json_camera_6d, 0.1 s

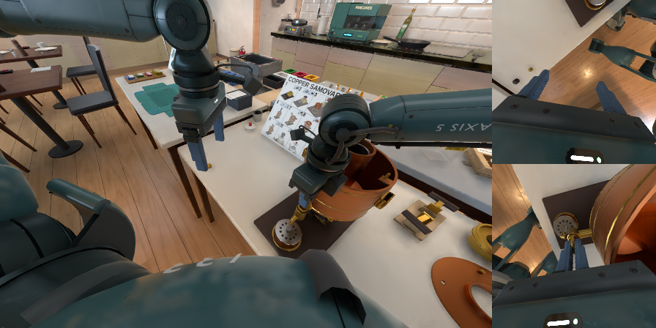R 142 85 386, 0 71 70, 81 -42 42, 6. L -74 -32 351, 0 71 70, -23 68 -70, 90. Base. Head 22 45. Camera 506, 0 -71 -70
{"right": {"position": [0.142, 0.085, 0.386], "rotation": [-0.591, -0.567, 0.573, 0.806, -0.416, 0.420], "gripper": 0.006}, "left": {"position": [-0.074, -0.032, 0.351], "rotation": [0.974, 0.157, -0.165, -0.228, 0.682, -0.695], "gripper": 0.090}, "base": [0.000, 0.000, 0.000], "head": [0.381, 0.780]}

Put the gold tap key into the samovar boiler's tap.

{"right": {"position": [0.142, 0.089, 0.390], "rotation": [-0.591, -0.567, 0.574, 0.807, -0.417, 0.419], "gripper": 0.000}, "left": {"position": [-0.074, -0.032, 0.351], "rotation": [0.974, 0.157, -0.165, -0.228, 0.682, -0.695], "gripper": 0.090}, "base": [0.000, 0.000, 0.000], "head": [0.381, 0.780]}
